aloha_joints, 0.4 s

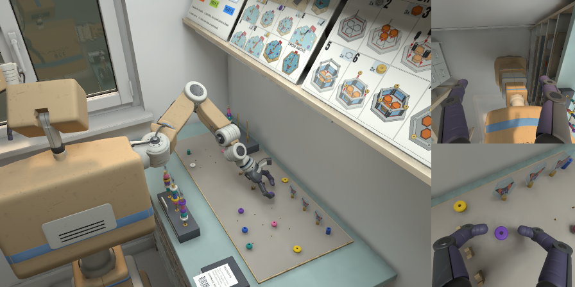R joints 112 42 109 123 20 -26 -28, -49 -707 39, -35 -54 -76, -84 54 0, 48, tips 0 -33 130, 0 32 131. L joints 157 -8 -144 77 -35 76 -88, 397 97 320, 0 0 -100, 0 -100 0, 126, tips 0 75 146, 0 -74 147. Torso joints 473. Base. Camera -953 -87 1001, 77 -32 -56, -42 -91 -5
[2.739, -0.144, -2.511, 1.344, -0.612, 1.323, -1.538, 1.00, 0.000, 0.075, 0.146, 0.000, -0.074, 0.147, 1.948, 0.729, 1.904, 2.138, 0.345, -0.460, -0.489, 0.38, 0.000, -0.033, 0.130, 0.000, 0.032, 0.131, 0.473, 0.000, 0.000, 0.000]

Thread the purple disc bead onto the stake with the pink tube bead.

[2.740, -0.144, -2.510, 1.344, -0.613, 1.323, -1.537, 1.00, 0.000, 0.075, 0.146, 0.000, -0.074, 0.147, 1.937, 0.727, 1.922, 2.128, 0.330, -0.451, -0.468, 0.38, 0.000, -0.033, 0.131, 0.000, 0.031, 0.131, 0.473, 0.000, 0.000, 0.000]
